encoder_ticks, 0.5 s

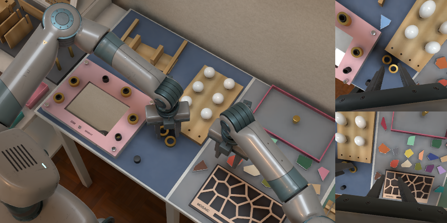R joints 84 55 -79 122 90 -97 70, 508 -283 893, 0 0 -100, -8 -100 0, 48. L joints 100 5 -111 100 97 -69 130, 518 -70 822, -1 1 -100, 61 -79 -1, 48. Torso joints 620. Base. Camera -43 -431 2226, 40 25 -88, 51 -86 -2
3001,2679,1153,3435,3073,945,2849,48,3189,2105,790,3191,3154,1258,3527,48,620,0,0,2048

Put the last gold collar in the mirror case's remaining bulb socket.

3000,2688,1154,3426,3071,945,2830,48,3184,2086,787,3187,3147,1267,3579,48,620,0,0,2048
